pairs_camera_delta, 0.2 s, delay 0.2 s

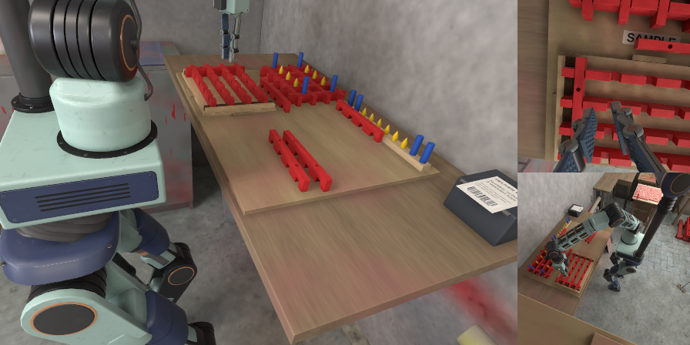R -92 -373 1003, -9 80 59, 68 49 -55, 23. Base. Camera 1273, 10 -80 -59

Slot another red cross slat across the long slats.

position x=+36 y=+22 z=-13 rotation rx=+1.4 ry=-13.4 rz=-10.5
